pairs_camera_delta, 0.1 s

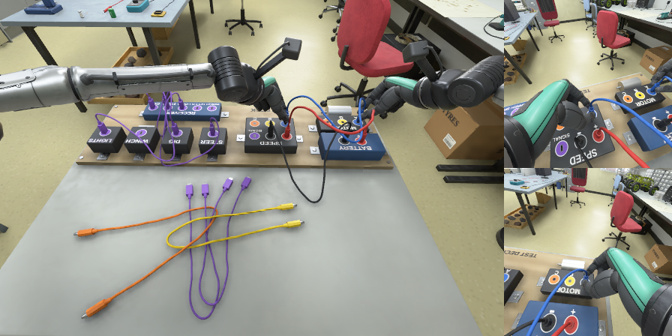R 268 -133 547, -45 43 78, 25 -78 58, 0, tips 14 37 123, 16 58 125, 7 45 62, -11 43 56, -22 41 51. L 78 -128 542, 53 53 66, 1 77 -63, 0, tips 15 -37 124, 16 -58 126, 7 -45 62, -10 -43 56, -22 -42 51. Base. Head 0 40. Camera 402, 0 -64 -77

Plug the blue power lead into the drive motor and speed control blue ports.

R: position x=+0 y=+2 z=+4 rotation rx=-0.2 ry=+0.1 rz=+0.0 thumb thumb_x=+2 thumb_y=+15 thumb_z=-6 index index_x=+2 index_y=-15 index_z=-6 middle middle_x=+0 middle_y=+0 middle_z=+0 ring ring_x=+0 ring_y=+0 ring_z=-1 little little_x=+1 little_y=+0 little_z=+1 | L: position x=+1 y=+3 z=+4 rotation rx=-0.2 ry=-0.1 rz=+0.1 thumb thumb_x=+2 thumb_y=-17 thumb_z=-6 index index_x=+3 index_y=+19 index_z=-7 middle middle_x=+0 middle_y=+0 middle_z=+0 ring ring_x=+0 ring_y=+0 ring_z=+0 little little_x=+0 little_y=+0 little_z=+0 | base forward=+0 left=+0 turn_left=+0.0 | head pan=+0.2 tilt=-0.1
